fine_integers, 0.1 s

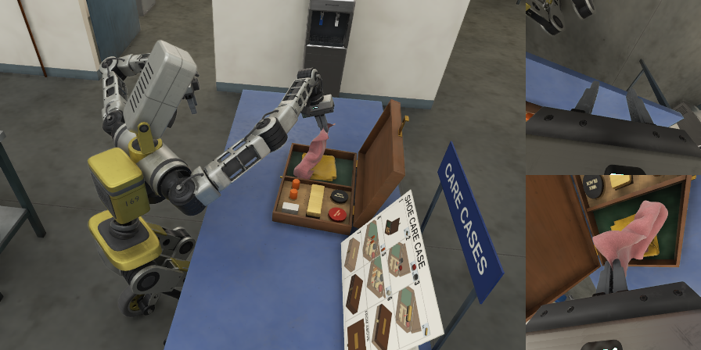R 626 -217 201, 23 -31 -92, -57 73 -39, 3. L 364 245 163, 16 -11 -98, 57 82 0, 50. Base. Camera -337 -977 1037, 50 56 -66, 77 -64 3
62631,-21682,20125,-9618,28042,-5689,252,36399,24532,16320,8737,28204,-854,4989,0,0,0

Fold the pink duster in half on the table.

64381,-23961,17794,-9485,27676,-6519,0,36391,24537,16314,8739,28207,-853,4989,1,1,3
